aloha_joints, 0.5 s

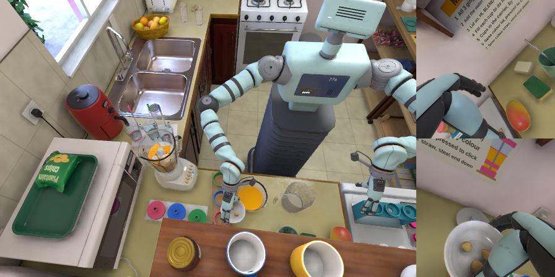R joints 56 66 -58 87 72 -62 86, 592 -334 1103, 11 24 -96, 92 -39 0, 81, tips 13 -15 102, 18 92 102, 3 88 105. L joints 82 50 -65 103 89 -99 100, 526 110 1221, 0 0 -100, -100 0 0, 81, tips 13 10 103, 18 -89 104, 3 -90 105. Torso joints 416. Base. Camera 813 -363 2026, -51 -10 -85, -13 99 -5
[1.427, 0.880, -1.130, 1.798, 1.557, -1.723, 1.751, 1.00, 0.013, 0.010, 0.103, 0.018, -0.089, 0.104, 0.003, -0.090, 0.105, 0.976, 1.149, -1.009, 1.511, 1.259, -1.083, 1.497, 1.00, 0.013, -0.015, 0.102, 0.018, 0.092, 0.102, 0.003, 0.088, 0.105, 0.416, 0.000, 0.000, 0.000]

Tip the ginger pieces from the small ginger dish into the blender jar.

[1.435, 0.881, -1.128, 1.796, 1.566, -1.728, 1.751, 1.00, 0.013, 0.010, 0.103, 0.018, -0.089, 0.104, 0.003, -0.090, 0.105, 1.019, 1.523, -0.977, 1.616, 1.559, -1.161, 1.399, 0.96, 0.012, -0.003, 0.105, 0.018, 0.082, 0.105, 0.003, 0.082, 0.106, 0.412, 0.000, 0.000, 0.000]
